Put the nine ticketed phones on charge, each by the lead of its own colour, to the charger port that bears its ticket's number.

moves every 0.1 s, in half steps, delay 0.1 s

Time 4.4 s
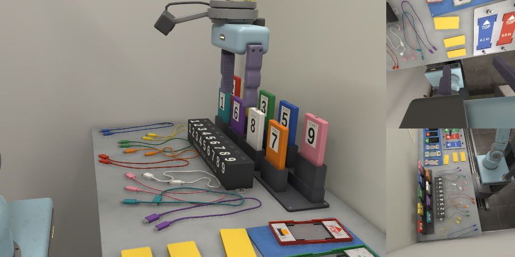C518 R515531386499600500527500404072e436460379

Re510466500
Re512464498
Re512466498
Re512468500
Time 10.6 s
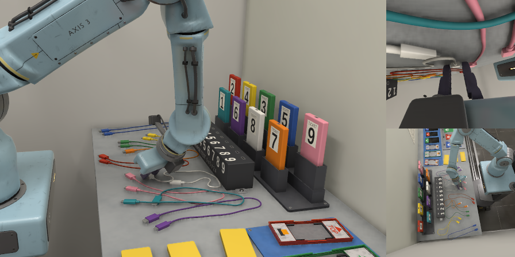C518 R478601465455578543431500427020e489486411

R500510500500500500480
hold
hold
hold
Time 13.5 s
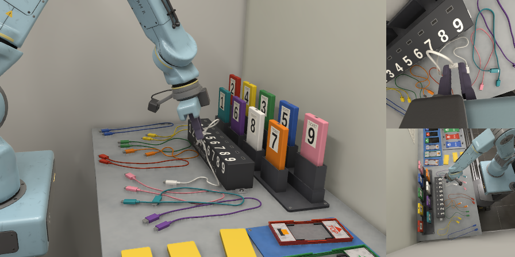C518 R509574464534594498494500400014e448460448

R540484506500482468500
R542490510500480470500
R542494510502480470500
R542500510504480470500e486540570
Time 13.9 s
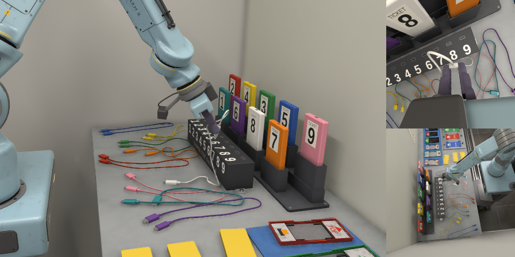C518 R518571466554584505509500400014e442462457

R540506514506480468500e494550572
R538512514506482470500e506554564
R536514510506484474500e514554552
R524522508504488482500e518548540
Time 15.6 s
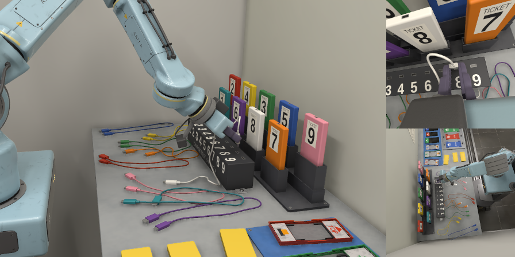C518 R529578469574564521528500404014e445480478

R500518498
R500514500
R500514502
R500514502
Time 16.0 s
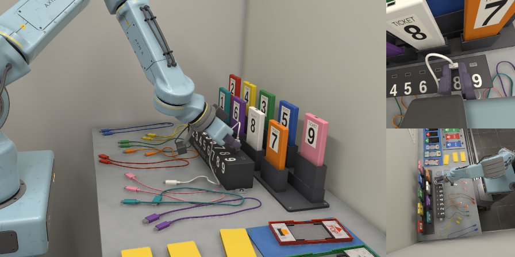C518 R529581468574564521528500404014e447483479

hold
hold
hold
hold
R502518502
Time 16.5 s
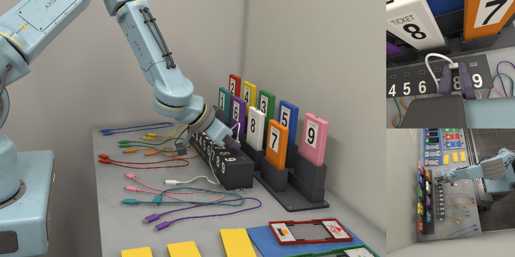C518 R529582468575563521527499404014e447484480

R502526500
R500534502500500504500
R500540502
R502540502
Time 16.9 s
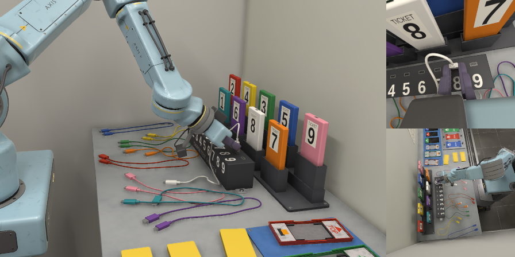C518 R529582468576561521527500404014e447485481

R500532502
R500520502
R500508502e504494492
R500506500
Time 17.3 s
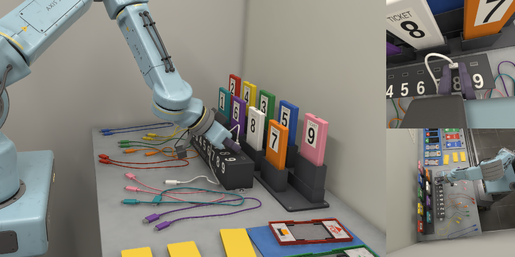C518 R529583468575562521527499404014e447486481

hold
hold
R500514500
R500524500
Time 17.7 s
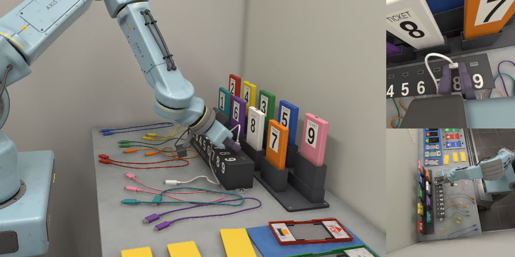C518 R529583468574564521527500404014e447485480

R500534500
R500544502
hold
R500542502
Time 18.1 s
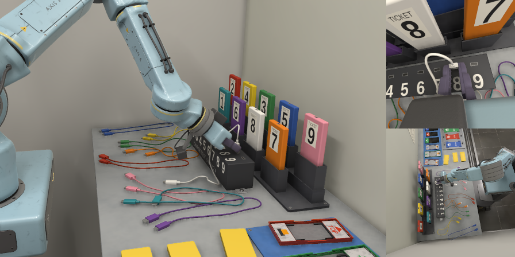C518 R529583468577561521527499404014e447487482

R500526500
R500508500
R500504500
hold
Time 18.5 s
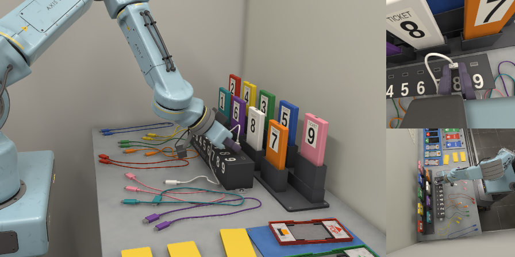C518 R529583468574563521528500404014e447486481

hold
R498502502500500502510
R498500504500500502507
hold
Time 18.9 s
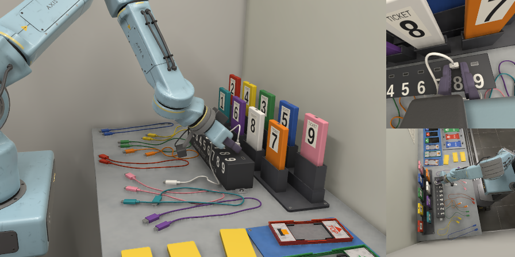C518 R529583469574564521528500404021e448485480

R500498502
hold
hold
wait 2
R484488494498500504500
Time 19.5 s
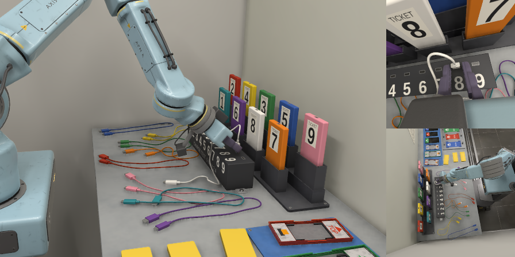C518 R529583469573564521528500404021e447484479

R466474490498500508500e472462482
R446456484498500512500
R430448480494500516500
R426454476492504522500
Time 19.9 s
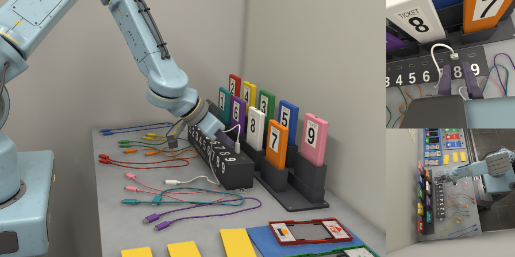C518 R522577467570569520528500404021e442476475

R432474478492508528500
R446502482492512534500
R458524486492514536500
R468534492492514532500
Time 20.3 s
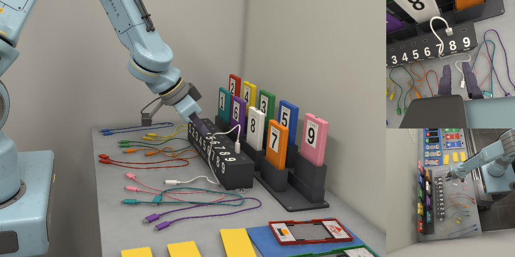C518 R508571462556582513522500402021e435461460

R474532492494512530500
R474532492496512530500
R476530490498512528500
R472530492498512530500
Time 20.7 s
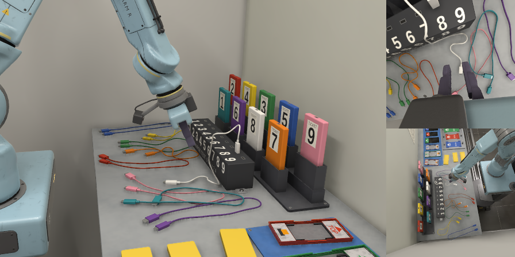C518 R501578461536593504512500401021e445459448

R470534492498514532500
R470534492498514534500
R468534494498514534500
R474530494500514530500
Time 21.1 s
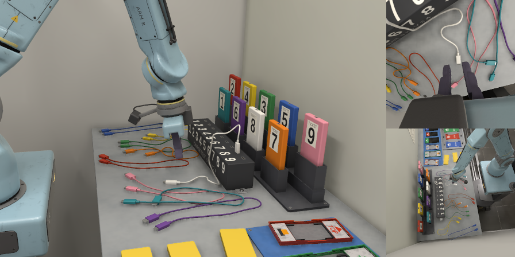C518 R494585459513599500502500400021e458462437

R480522496502510522500
R488512498502506514500
R494506498
R498504498500500502500
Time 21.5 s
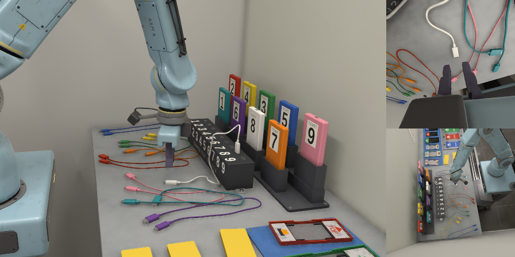C518 R490590458496600501493500400021e467466431

R498502500
hold
hold
R502504498500502508500
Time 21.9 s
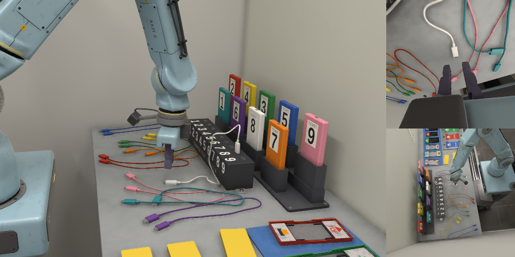C518 R490590458495600501493500400021e467466431

R502508498500504514500
R502512498502506522500e534524480
R500514500502508528500e544534472
R504516500504508532500e552542464
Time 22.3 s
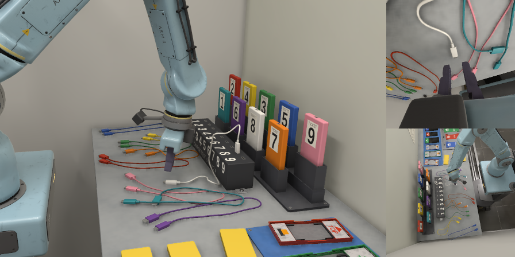C518 R490592458482598502490500401021e472469428

R504516500504508534500
R502516500506508534500
R502516500506510534500
R502518500504508528500
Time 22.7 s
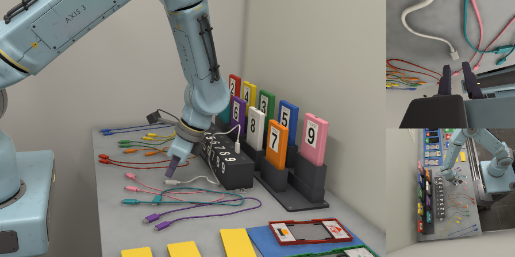C518 R490596458458591507483500401021e483479420

R502520500504506522500
R500522500
R500522500502502504500
R500514500
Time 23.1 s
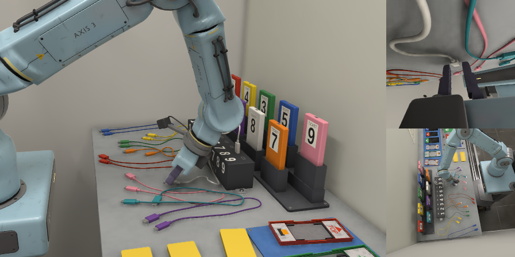C518 R491600458447584511480500402021e490488416

hold
hold
R502504500500498500480
hold
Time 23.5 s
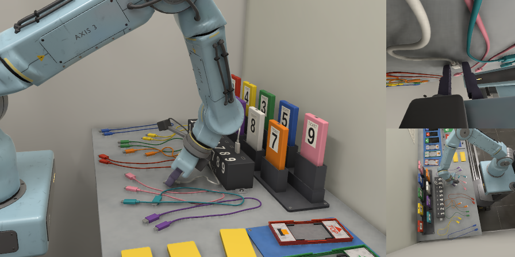C518 R490601458446584512479500402021e491490416

R502504500500500498500
hold
hold
hold
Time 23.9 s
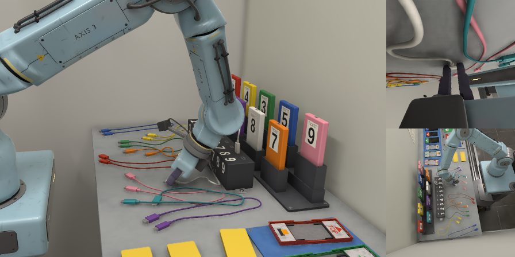C518 R490601457446584511479499402011e491490416

hold
hold
R502492504500498492500
R504478504498496484500
R504458502496492476500
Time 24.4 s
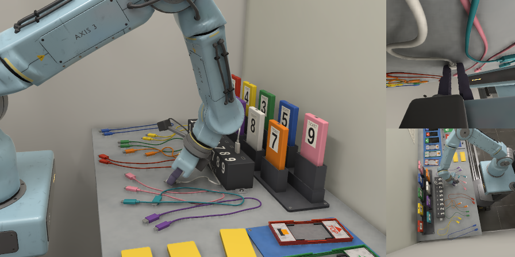C518 R491600458448585511480500402011e490489417

R508448502496490470500
R514442506494490466500
R520442508494490464500
R526442514496490464500
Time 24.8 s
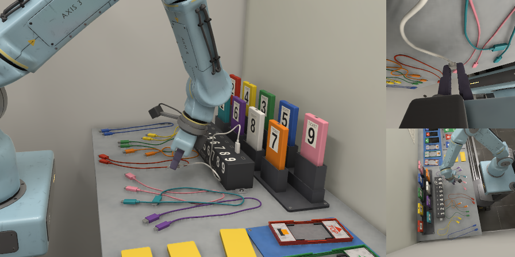C518 R493590458467594505487500401011e479475421

R528446518498488466500
R534448524498488464500
R536450526498490464500
R540450528500490464500
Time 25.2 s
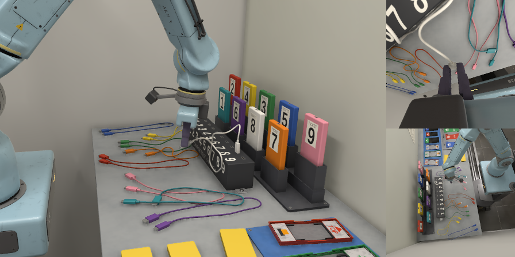C518 R499578462493600501495500400011e465463427

R542452530500490464500
R544452532500490464500
R544450534502490464500
R542450534502488464500e462486520
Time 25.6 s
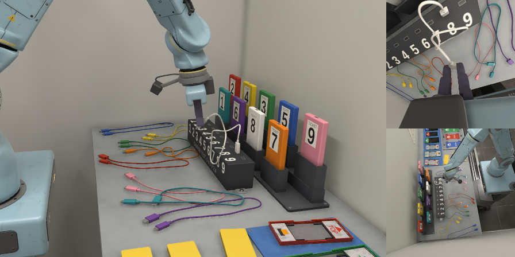C518 R508567469520598501503500400011e455458432

R542452532502488464500
R544454530504490464500
R544458530506490464500
R540470526506492468500
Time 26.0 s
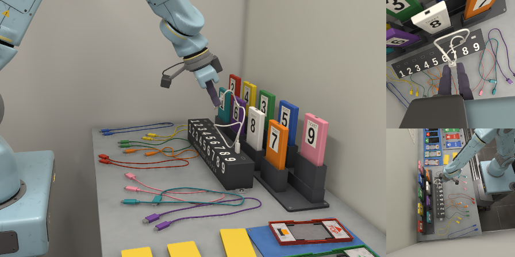C518 R518557476545589505512500401011e447455438

R536482520504494476500
R532488516504494478500e476512552
R528496512504494482500e470518566
R522500510502496486500
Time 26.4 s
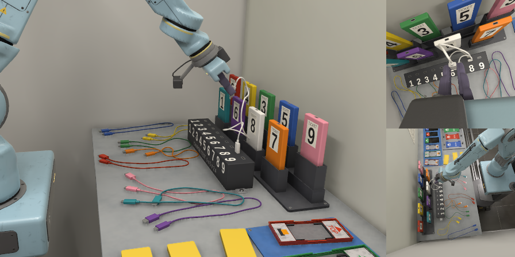C518 R527552480562577511518500402011e441457447

R520502508502498490500
R518500508502498490500
R522496506502498488500
R520496508502496486500
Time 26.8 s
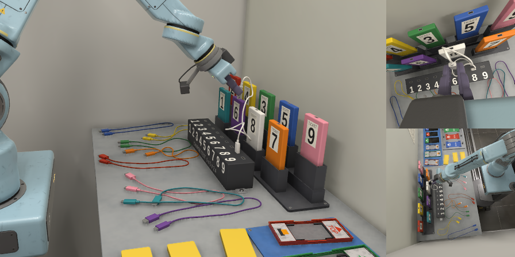C518 R531552482568572515521500402011e434464465

R528500508504496484500e480560576
R542508512506494478500e492584586
R546514516506492476500e504590580
R532522510504494482500e510570554
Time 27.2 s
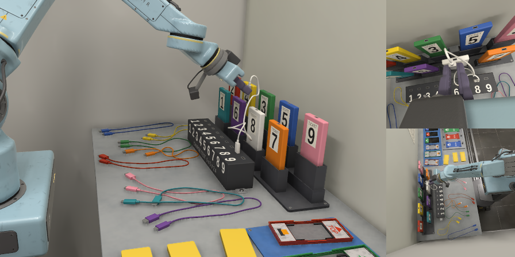C518 R538552485576562519524500403011e430477481

R516526504502498490500e510546532
R506518500502500496500
hold
hold
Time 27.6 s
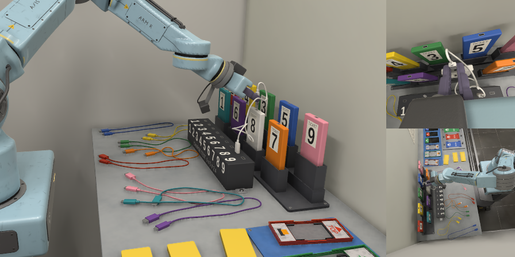C518 R542556486581554523527500404011e432488490

hold
hold
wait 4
R500502500
R500508498
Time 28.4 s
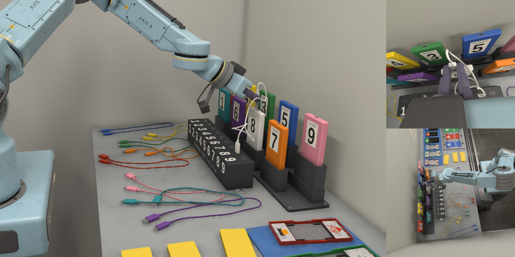C518 R542556486581554523527500404011e432488489

R502516496
R502518496
R500516498
R498512500
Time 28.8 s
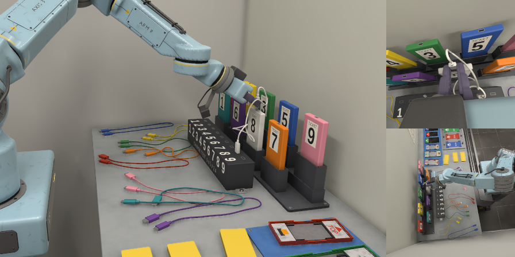C518 R542559485581554523527500404011e433490491

R500514500
R500516500
hold
hold
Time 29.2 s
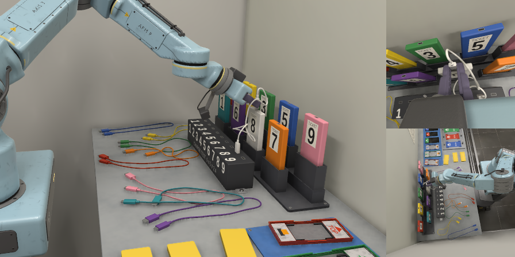C518 R542560485582553523527500404011e433491492

hold
hold
R500528500
R500538500
R500538500
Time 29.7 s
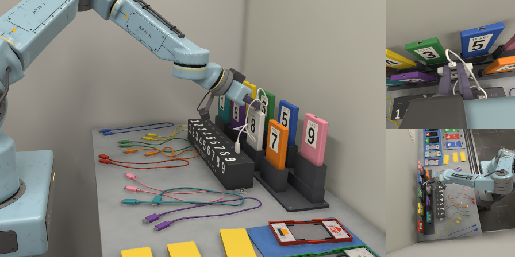C518 R542561485582552523527500404011e433492492

R500530500
R502518500
R500508500e504488490
R502506500
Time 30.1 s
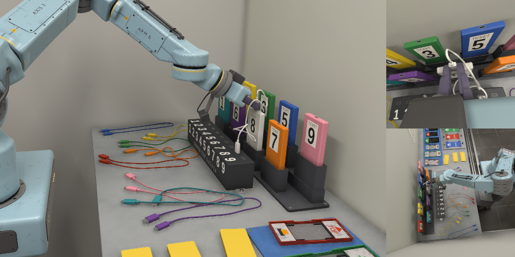C518 R542561485582553523527500404011e433493493

hold
hold
hold
R500502502500500502510
R498500504
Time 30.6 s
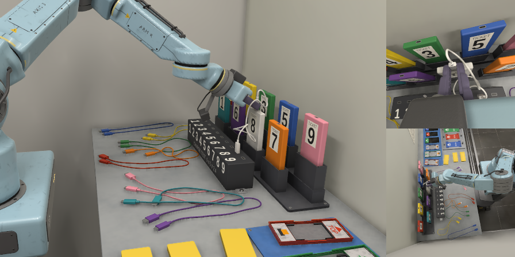C518 R542561485581554523527500404011e433492492

hold
hold
hold
hold
hold
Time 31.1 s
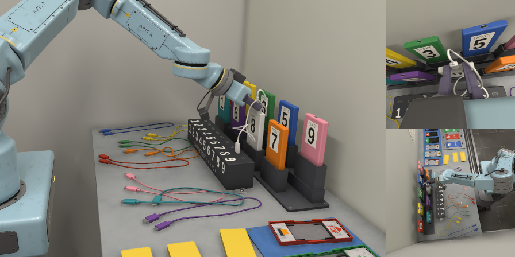C518 R542561486581555523527500404021e433491491

R484490496498500504500
R466480490496500510500
R442466484496498516500
R428462478494496522500e466398426
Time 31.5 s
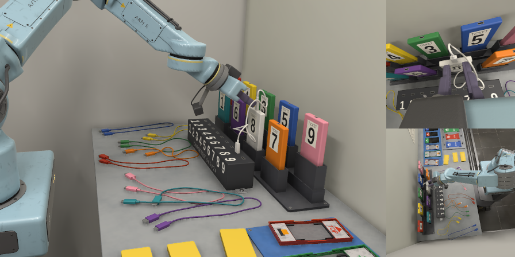C518 R537558485578559522527500404021e431486488

R422470476492490526500e476396408
R422484480490482528500e492404394
R434498478488478526500
R442508476488474524500
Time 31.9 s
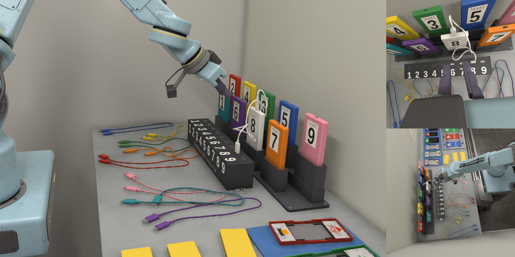C518 R520553480563574525536500407021e425465470

R452518474488474524500
R458526468488474524500
R460534462486474522500
R466538460484474522500
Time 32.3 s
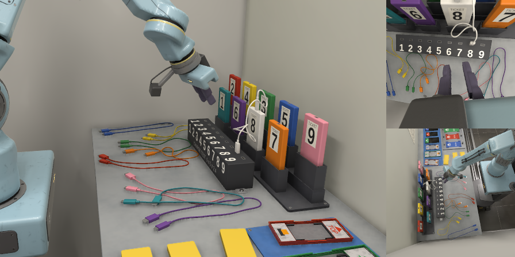C518 R510557474544586528554500416021e428456456

R470540458484474520500
R470540456484476520500
R468538456482474520500
R470538458480474518500
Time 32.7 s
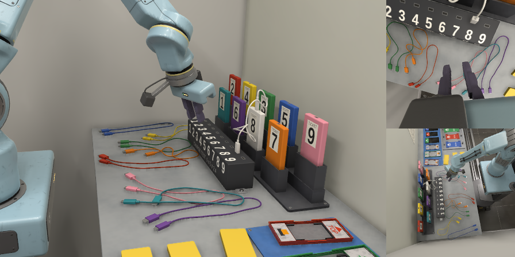C518 R503565464524594523569500428021e433458456

R472540458480474516500
R470540456480476516500
R470538454480476516500
R470538454478474514500
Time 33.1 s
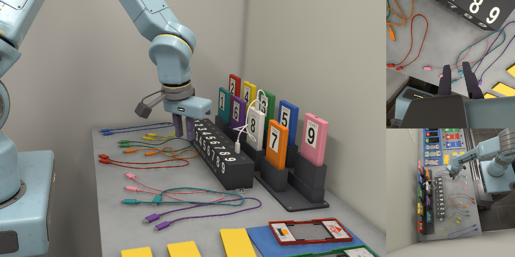C518 R496574455508599512582500442021e438462460

R474536454478474512500
R474536456476474512500
R472538454476476510500
R472536454476476508500
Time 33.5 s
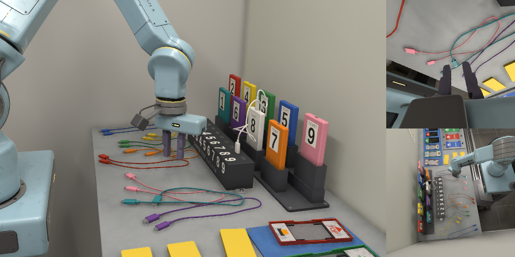C518 R490582445498600496592500460021e441468466

R474532456476476508500
R476530462478478506500
R484524472484484504500
R490516480490490502500
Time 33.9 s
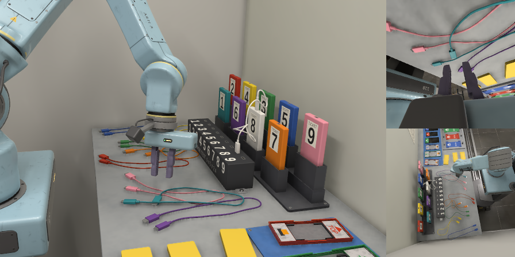C518 R484589436495598478597500476021e443475473

R494508490494494502500
R498502496
hold
hold
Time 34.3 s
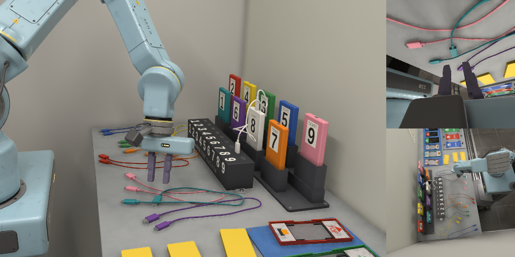C518 R483590434494597475598500480021e443477476

R500500500
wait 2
R498506500494500500500
R498510500486498502500
R500514500476498506500
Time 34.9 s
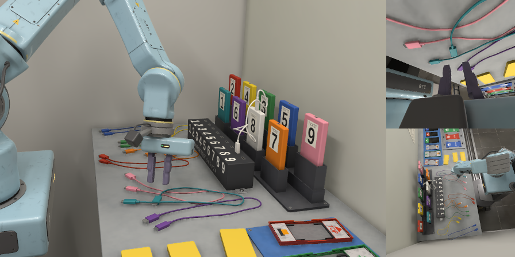C518 R483591434494596472598500480021e443479477

R500518498468498506500
R498520498464498506500
R496520498464498506500
R498522498468498506500
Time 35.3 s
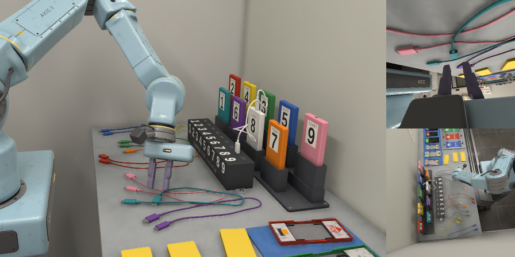C518 R483595433490586450598500481021e438494491

R500522500474498504500
R500524500486498502500
R498524500
R500516500
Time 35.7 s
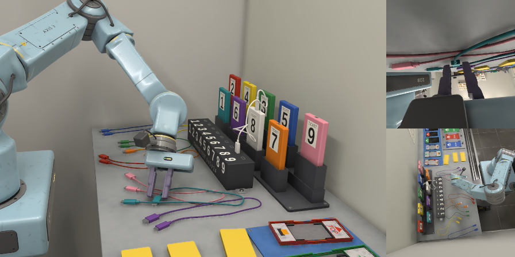C518 R482600433489577437598500482021e433510500

R500506500500500500500
R500506500500500500490
R500508500500500500490
R500508500502500500490
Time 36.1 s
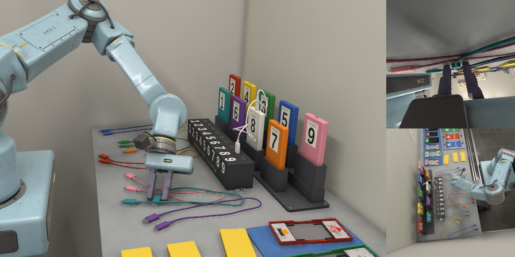C518 R482600433489576436598500482021e434512501

R500508500502500500484
hold
hold
hold
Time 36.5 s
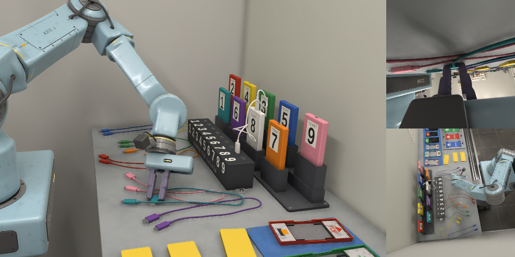C518 R482600433489576436598500482014e433512501

hold
R500492502506504500500
R500478504514510498500
R500460514522516496500
R502452528526518494500
